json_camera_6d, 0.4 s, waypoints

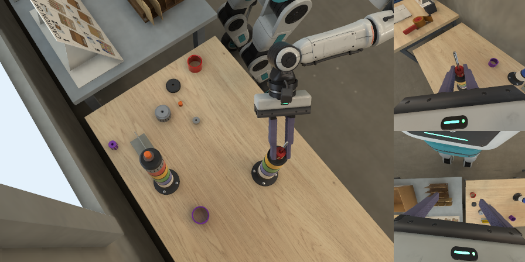R 10 -583 888, 4 33 94, 41 86 -31, 128. L 220 60 879, 8 90 43, -100 8 2, 26. Base. Camera 1132, -4 -32 -94
{"right": {"position": [0.010, -0.583, 0.888], "rotation": [0.909, -0.404, 0.099, 0.414, 0.855, -0.313], "gripper": 0.128}, "left": {"position": [0.220, 0.060, 0.879], "rotation": [0.022, 0.434, -0.901, -0.997, 0.082, 0.015], "gripper": 0.026}, "base": [0.000, 0.000, 0.000]}

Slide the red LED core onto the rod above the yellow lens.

{"right": {"position": [0.010, -0.583, 0.888], "rotation": [0.909, -0.404, 0.098, 0.414, 0.855, -0.313], "gripper": 0.128}, "left": {"position": [0.221, 0.061, 0.884], "rotation": [0.023, 0.433, -0.901, -0.997, 0.081, 0.014], "gripper": 0.046}, "base": [0.000, 0.000, 0.000]}
